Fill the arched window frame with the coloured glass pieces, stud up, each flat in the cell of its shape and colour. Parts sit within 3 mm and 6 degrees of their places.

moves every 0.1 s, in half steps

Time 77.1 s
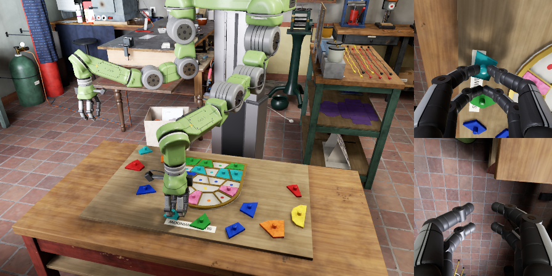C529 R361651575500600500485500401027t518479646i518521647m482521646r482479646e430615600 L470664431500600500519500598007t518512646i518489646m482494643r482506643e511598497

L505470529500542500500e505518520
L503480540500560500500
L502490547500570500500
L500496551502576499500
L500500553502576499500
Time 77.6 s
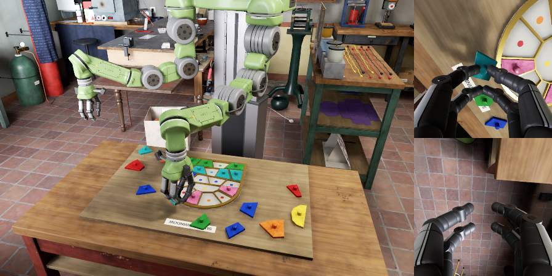C529 R361651576500600500485500401027t518479646i518521647m482521646r482479646e430615600 L471660443500600500572501570007t518512646i518489646m482494643r482506643e514605506

L499500554502578499500
L498500556502578499500
L498498556500576500500
L496500557500576500500e506528537
L497500559502576499500e505526533
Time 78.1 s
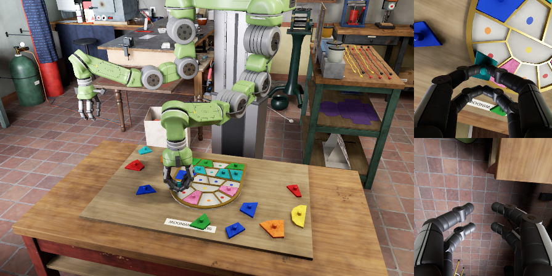C529 R361651576500600500485500401027t518479646i518521647m482521646r482479646e430615600 L469660458500600499600500504007t518512646i518489646m482494643r482506643e516613517

L496498562502576499500e505524535
Re497498499 L496498562502576499500e505524535
L495500564502576499500
L497500565502576499500e512510539
Re499500498 L500500566502576499500e515498542
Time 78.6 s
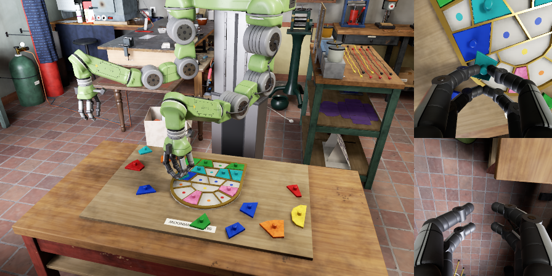C529 R361651575500600500485500401027t518479646i518521647m482521646r482479646e430615600 L468660475500600500577500436007t518512646i518489646m482494643r482506643e519620528

L499500569500576500500
L500500571500576500500
L502500570502576499500
L503508567502574499500
L505516562502568499500
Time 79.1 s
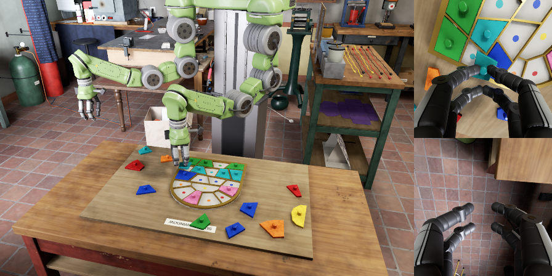C529 R361651576500600500485500401027t518479646i518521647m482521646r482479646e430615600 L468662494500600499517499401007t518512646i518489646m482494643r482506643e525623539

L506518546502548499500
L505516529502528499500
L503510512500514500500
hold
L503500501
hold
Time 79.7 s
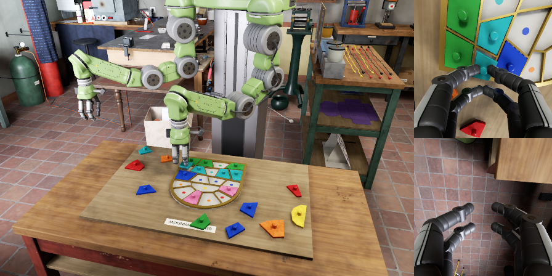C529 R361651575500600500485500401027t518479646i518521647m482521646r482479646e430615600 L468665499500600500497500400007t518512646i518489646m482494643r482506643e527627543

hold
L504502500502494499500
L506508499502490499500
L504512500
L504514500e505504502
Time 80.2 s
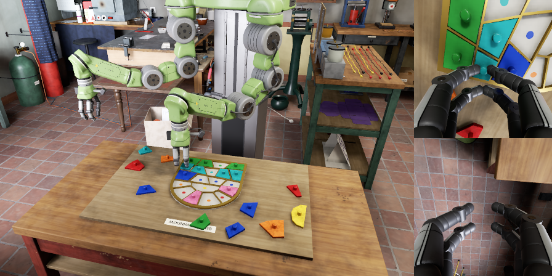C529 R361651576500600500485500401027t518479646i518521647m482521646r482479646e430615600 L469667499501600500502500400007t518512646i518489646m482494643r482506643e528627543

L503512501e503502501
L503508501e503504501
L503504501499500503500e503502501
hold
hold
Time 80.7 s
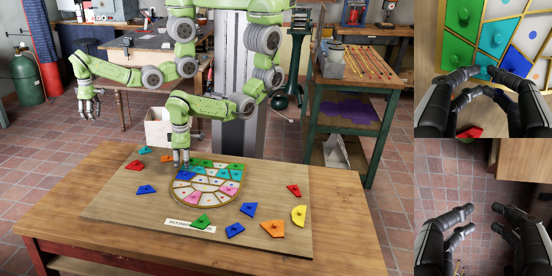C529 R361651576500600500485500401027t518479646i518521647m482521646r482479646e430615600 L469668499500600500501500400007t518512646i518489646m482494643r482506643e529627543

L503500501500500500500
Lt500490496i500515494m500509496r500491496
L502498499t500497499i500505498m500503499r500497499
Lt500501500i500499500m500499500r500501500
L503498501t500501500i500499500m500499500r500501500
Lt500502500i500499500m500498500r500502500
Lt500502500i500498500m500498500r500502500
L503496501t500506500i500493500m500494501r500507501
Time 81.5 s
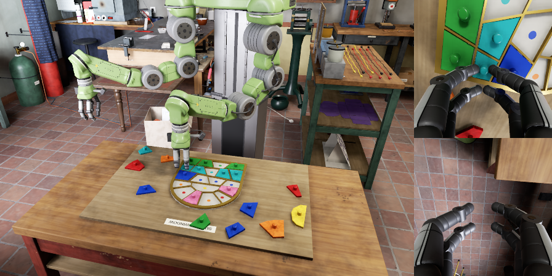C529 R361651576500600500485500401027t518479646i518521647m482521646r482479646e430615600 L469668499500600500501500400014t518516647i518486647m482491644r482509644e529627543

L503484501i500493500m500491502r500510502
L501472502m500490502r500510502
L493472508i500497500
L481480520500502500500m500495501r500504501
L459490539500506500500
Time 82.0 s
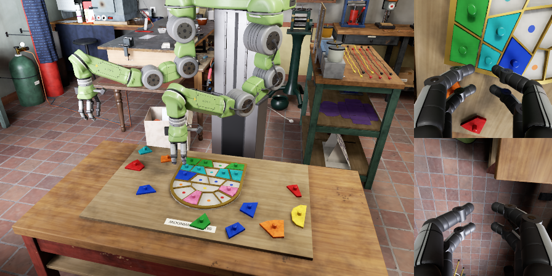C529 R361651576500600500485500401027t518479646i518521647m482521646r482479646e430615600 L466663502500600500500500400025t518520647i518479647m482480646r482520646e527624543

L438496556500508500500
L430504564500508500500r500501500
L432510563500506500500
L450514548501504502500
L472514529501504502500
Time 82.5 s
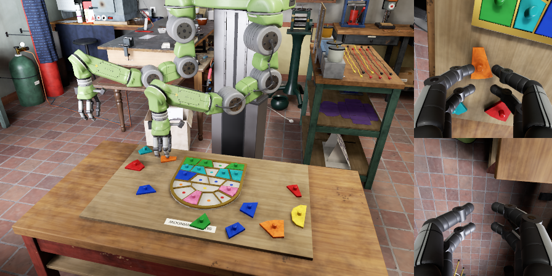C529 R361652576500600500485500401027t518479646i518521647m482521646r482479646e430615600 L449665517501600500494500400026t518521647i518479647m482480646r482521646e518622545

L490508511501502502500
L501502502
L504500500
hold
L503500501t500497500i500503500m500502500r500498500
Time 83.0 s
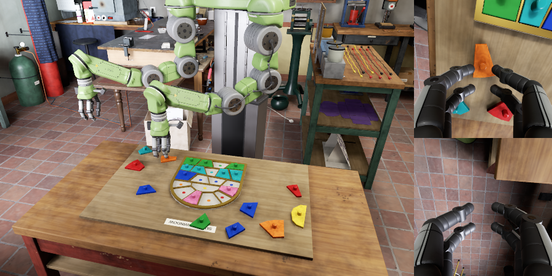C529 R361651575500600500485500401027t518479646i518521647m482521646r482479646e430615600 L448666518500600500494500400026t518521647i518479647m482480646r482521646e517623546

L503508501t500495500i500505500m500504500r500495500
L504514500t500495500i500505500
L504514500t500495500i500505500m500504500r500495500
L504510500t500495500i500505500m500504500r500495500
L502504499t500495500i500505500m500504500r500495500
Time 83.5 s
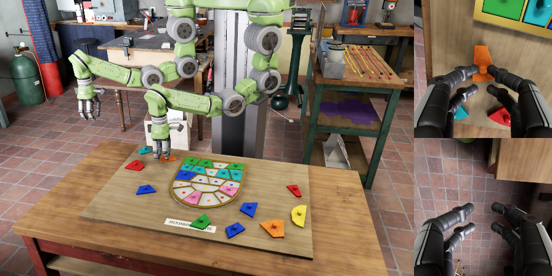C529 R361651576500600500485500401027t518479646i518521647m482521646r482479646e430615600 L448669518500600500494500400011t518513647i518486647m482485646r482514647e518625546

Li500505500m500504500r500495500
L503500501t500501500i500500499m500504501
Lt500496499i500506498m500503499r500497499
Lt500491496i500513495m500509496r500490496
L503498501t500486494i500520492m500515492r500484492
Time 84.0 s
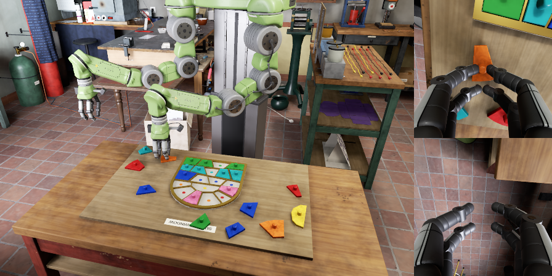C529 R361651576500600500485500401027t518479646i518521647m482521646r482479646e430615600 L448669518500600500494500400008t518511647i518487647m482493644r482506645e518625546

L503486501t500485493i500521490m500514492r500485492
L504472498t500485493i500521490m500513493r500487493
L509464487m500513494
L517464470500502500500
L527472439500504500500
